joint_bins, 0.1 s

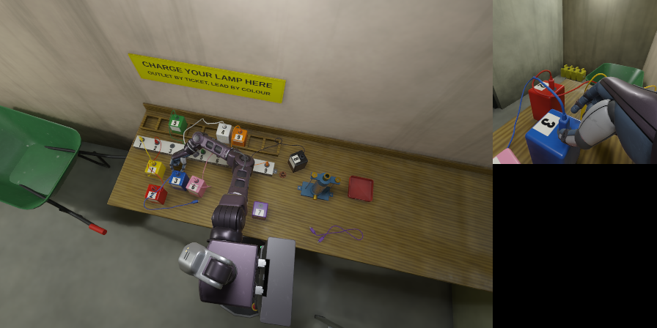R joints -12 56 17 70 118 -65 -37, 390 -430 139, 9 65 -75, 99 4 16, 17, tips 13 19 104, 12 60 106, 5 37 61, -9 35 53, -18 33 49. Torso joints 813. Base. Camera -21 -8 1387, 6 -37 -93, -99 -13 -1

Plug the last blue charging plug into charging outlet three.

109 132 146 150 123 138 145 53 128 128 128 128 128 128 128 128 128 128 128 128 128 128 128 128 128 128 128
